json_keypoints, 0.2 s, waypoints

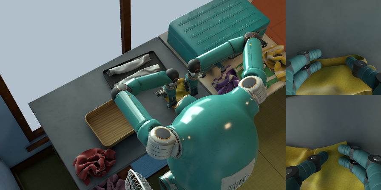R 340 -185 798, -2 1 -100, -100 9 2, 16, tips 0 -17 145, 12 16 146, -12 16 147. L 358 -54 797, 0 0 -100, 100 -9 0, 40, tips 0 29 146, 12 -28 147, -12 -28 147. Base. Camera -393 620 2466, 43 -29 -85, -53 -85 2
{"right": {"points": [343.3, -185.4, 917.9, 358.3, -186.1, 797.5, 322.6, -183.0, 798.4], "thumb": [0.0, -17.2, 145.5], "index": [11.5, 15.8, 146.5], "middle": [-11.5, 15.7, 146.8]}, "left": {"points": [358.2, -54.4, 917.3, 388.1, -56.9, 797.3, 328.5, -51.7, 797.3], "thumb": [0.0, 29.1, 145.7], "index": [11.5, -27.8, 146.8], "middle": [-11.5, -27.9, 146.7]}, "base": [0.0, 0.0, 0.000]}

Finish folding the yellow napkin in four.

{"right": {"points": [343.5, -185.5, 917.0, 358.7, -186.4, 796.6, 322.2, -183.2, 797.5], "thumb": [0.0, -17.6, 146.3], "index": [11.5, 16.0, 146.6], "middle": [-11.5, 16.5, 146.8]}, "left": {"points": [359.3, -41.7, 916.3, 389.6, -43.9, 796.3, 329.4, -38.7, 796.3], "thumb": [0.0, 29.4, 145.7], "index": [11.5, -28.0, 146.8], "middle": [-11.5, -27.9, 146.3]}, "base": [-0.1, 0.0, 0.000]}
